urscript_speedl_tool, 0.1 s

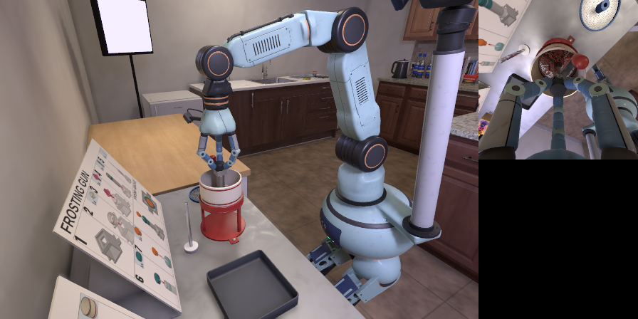R -57 287 609, 0 100 1, 83 -1 56, 23, tips 0 -20 146, 16 10 146, -17 10 146. Base. Camera 498, -1 42 91, 100 2 0

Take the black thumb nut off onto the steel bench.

speedl(in_tool([0.000, 0.000, -0.021, 0.00, 0.01, -2.05]), a=5)
rq_move(241)
set_thumb([0.000, 0.000, 0.000])
set_index([0.000, 0.000, 0.000])
set_middle([0.000, 0.000, 0.000])
set_base([0.000, 0.000, 0.00])
